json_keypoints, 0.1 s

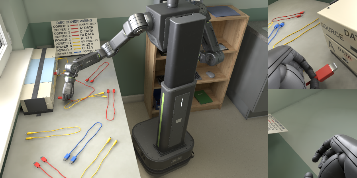R 337 -104 936, 83 27 -49, 37 40 84, 12, tips 14 22 90, 14 57 91, 5 36 62, -8 33 56, -18 33 50. L 94 699 836, 13 28 -95, 94 -34 3, 0, tips 15 -31 91, 16 -43 92, 6 -38 53, -8 -36 47, -18 -35 43. Base. Camera -1084 809 1783, 71 -35 -62, -44 -90 1
{"right": {"points": [237.5, -136.2, 994.9, 330.9, -110.2, 922.3, 342.8, -97.3, 949.4], "thumb": [14.3, 21.9, 90.3], "index": [14.2, 57.0, 91.5], "middle": [5.4, 36.4, 62.3], "ring": [-8.3, 33.4, 55.6], "little": [-18.0, 32.6, 50.1]}, "left": {"points": [77.9, 665.3, 950.4, 103.5, 695.4, 836.6, 84.7, 702.3, 836.0], "thumb": [14.9, -30.6, 90.5], "index": [16.0, -42.7, 91.5], "middle": [5.6, -37.6, 53.0], "ring": [-8.4, -36.1, 46.6], "little": [-18.5, -35.0, 42.7]}, "base": [0.0, 0.0, 0.000]}

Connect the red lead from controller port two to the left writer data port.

{"right": {"points": [237.7, -136.0, 994.9, 330.9, -110.2, 922.1, 343.0, -97.1, 949.5], "thumb": [14.3, 21.8, 90.3], "index": [14.2, 57.1, 91.0], "middle": [5.4, 36.1, 62.8], "little": [-17.9, 32.6, 50.2]}, "left": {"points": [82.6, 671.0, 943.6, 105.5, 702.4, 829.6, 86.2, 707.6, 829.0], "thumb": [16.9, -47.8, 79.1], "index": [19.8, -26.8, 79.2], "middle": [5.6, -37.7, 52.9], "ring": [-8.5, -35.8, 46.7], "little": [-18.1, -34.6, 43.1]}}
